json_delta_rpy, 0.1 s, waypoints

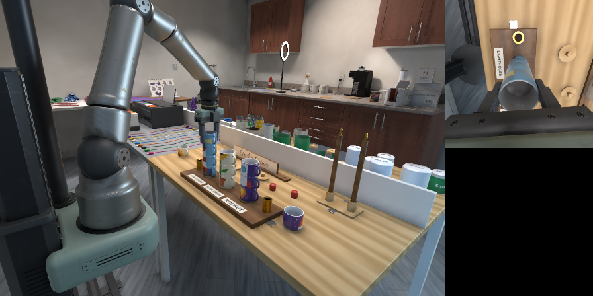R 459 183 181, 0 0 -100, 100 9 0, 57. Base. Camera -58 -618 455, 56 77 -31, 81 -58 1

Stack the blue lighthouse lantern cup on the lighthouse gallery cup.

{"arm": {"position": {"x": 0.0, "y": -0.2, "z": -0.3}, "rotation": {"roll": 0.2, "pitch": 0.5, "yaw": 0.2}, "grip": 0.76}, "base": {"forward": 0.0, "left": 0.1, "turn_left": 0.0}}
